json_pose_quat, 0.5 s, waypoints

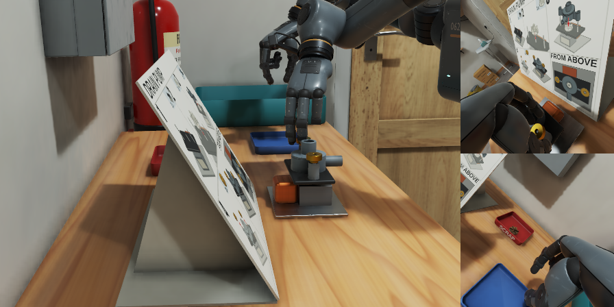R 508 -189 171, -1 0 -100, 100 0 -1, 14, tips 17 26 124, 25 67 125, 6 44 75, -13 40 66. L 560 141 113, 1 -2 -100, -44 -90 1, 35, tips 17 -20 123, 26 -73 125, 6 -71 124, -13 -40 67. Camera 858 1060 341, -17 -95 -27, -98 19 -2
{"right": {"position": [0.508, -0.189, 0.171], "rotation": [0.002, -0.706, -0.708, 0.002], "gripper": 0.014, "thumb": [0.017, 0.026, 0.124], "index": [0.025, 0.067, 0.125], "middle": [0.006, 0.044, 0.075], "ring": [-0.013, 0.040, 0.066]}, "left": {"position": [0.560, 0.141, 0.113], "rotation": [0.009, 0.974, -0.226, 0.006], "gripper": 0.035, "thumb": [0.017, -0.020, 0.123], "index": [0.026, -0.073, 0.125], "middle": [0.006, -0.071, 0.124], "ring": [-0.013, -0.040, 0.067]}}

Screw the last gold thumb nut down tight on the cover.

{"right": {"rotation": [0.002, -0.704, -0.710, 0.000], "thumb": [0.017, 0.025, 0.124], "index": [0.025, 0.068, 0.125], "middle": [0.006, 0.044, 0.073], "ring": [-0.013, 0.040, 0.065]}, "left": {"position": [0.556, 0.144, 0.107], "rotation": [0.005, 0.991, 0.130, -0.003], "gripper": 0.022, "thumb": [0.017, -0.028, 0.123], "index": [0.025, -0.064, 0.125], "middle": [0.006, -0.072, 0.124], "ring": [-0.013, -0.040, 0.066]}}
